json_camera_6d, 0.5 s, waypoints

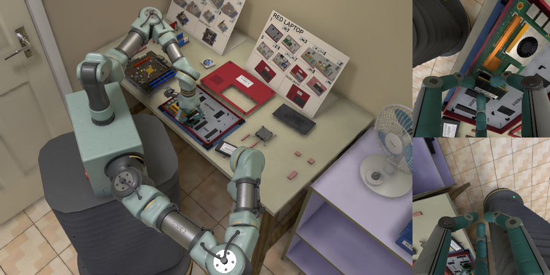R 108 212 1289, -1 61 79, -100 -2 0, 13, tips 0 -15 146, 13 7 146, -13 7 147. L -70 -83 1708, -1 61 79, -27 -76 59, 31, tips 0 25 133, 18 -10 131, -21 -12 133. Base. Camera 2136, 1 -61 -79
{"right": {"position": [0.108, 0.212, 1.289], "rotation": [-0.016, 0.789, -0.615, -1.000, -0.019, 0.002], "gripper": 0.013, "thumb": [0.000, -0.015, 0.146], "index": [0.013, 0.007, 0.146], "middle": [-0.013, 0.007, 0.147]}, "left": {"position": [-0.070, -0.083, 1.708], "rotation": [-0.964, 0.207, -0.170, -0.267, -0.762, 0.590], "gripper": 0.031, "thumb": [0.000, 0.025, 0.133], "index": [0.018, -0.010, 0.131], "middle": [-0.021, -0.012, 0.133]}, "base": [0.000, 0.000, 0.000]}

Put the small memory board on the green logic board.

{"right": {"position": [0.109, 0.212, 1.290], "rotation": [-0.016, 0.788, -0.616, -1.000, -0.018, 0.003], "gripper": 0.014, "thumb": [0.000, -0.015, 0.146], "index": [0.013, 0.008, 0.147], "middle": [-0.013, 0.007, 0.147]}, "left": {"position": [-0.071, -0.078, 1.716], "rotation": [-0.963, 0.218, -0.155, -0.268, -0.763, 0.588], "gripper": 0.016, "thumb": [0.000, 0.021, 0.130], "index": [0.017, -0.010, 0.131], "middle": [-0.016, -0.007, 0.129]}, "base": [0.000, 0.000, 0.000]}
